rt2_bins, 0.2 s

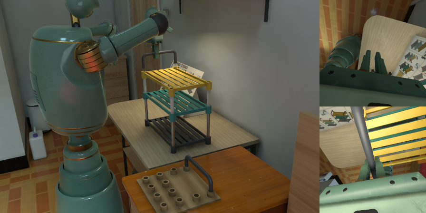R 469 33 395, 0 -2 -100, -6 -100 2, 15. L 342 398 311, 1 0 -100, 100 -8 1, 14. Base. Camera -236 -1413 714, 41 84 -35, 89 -46 -5

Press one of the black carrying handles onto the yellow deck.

0 129 133 126 128 128 127 255 128 128 128 128 128 128 224 128 128 128
